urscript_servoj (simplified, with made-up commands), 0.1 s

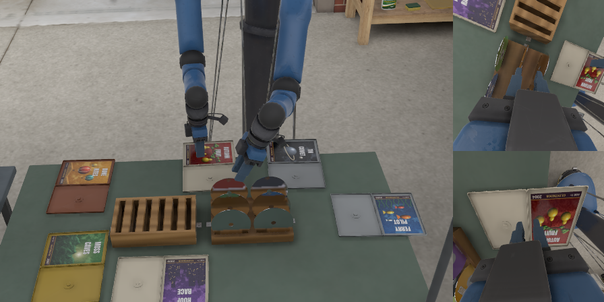R joints -33 14 92 0 -105 85, 448 24 69, 1 0 -100, -78 -62 0, 22. L joints 15 29 88 25 -107 -55, 622 264 195, 23 -36 -91, -77 -64 6, 28. Torso joints 703. Base. Camera 1757 843 1303, -68 -37 -63, -46 89 -2
right: servoj([-0.5784, 0.2393, 1.6030, -0.0045, -1.8379, 1.4775])
right: rq_move(196)
left: servoj([0.2547, 0.5046, 1.5358, 0.4328, -1.8697, -0.9580])
left: rq_move(178)
set_torso([0.703])
set_base([0.000, 0.000, 0.0000])

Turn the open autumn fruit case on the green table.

right: servoj([-0.6334, 0.2367, 1.5360, 0.0075, -1.7725, 1.6661])
left: servoj([0.2535, 0.5045, 1.5354, 0.4318, -1.8691, -0.9566])
set_base([0.000, 0.000, 0.0002])
